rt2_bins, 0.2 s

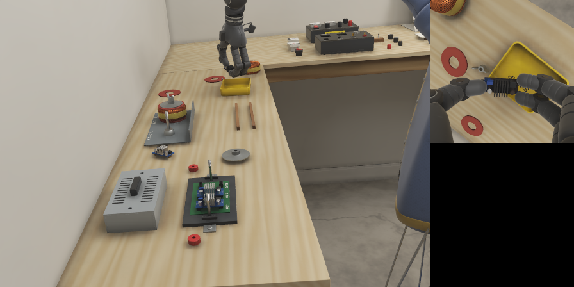R 797 -207 66, 23 -14 -96, -81 52 -27, 43, tips 0 -35 160, 15 31 160, -15 31 160. Camera -3 1180 494, 50 -77 -40, -86 -51 -9

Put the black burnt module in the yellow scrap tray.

0 129 130 119 128 128 128 207 128 128 128 128 128 128 128 128 128
